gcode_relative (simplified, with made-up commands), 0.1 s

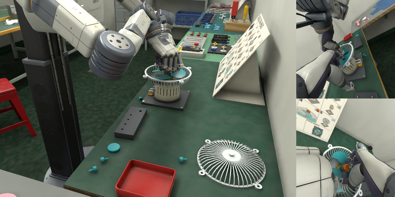R 430 -3 112, 1 -1 -100, 94 -34 1, 17, tips 17 25 106, 17 69 107, 6 44 74, -10 40 66, -21 39 60. L 380 77 101, 9 -27 -96, -29 91 -28, 62, tips 15 6 125, 15 -99 125, 6 -43 74, -10 -41 66, -21 -39 60. Base. Camera 628 -820 459, -28 83 -48, 95 32 0

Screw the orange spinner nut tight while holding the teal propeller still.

T1 G91 G1 X0.0 Y0.0 Z0.0 A0.0 B0.0 C3.3 S17.2
T2 G91 G1 X-0.4 Y0.2 Z0.4 A0.0 B0.0 C0.0 S59.9
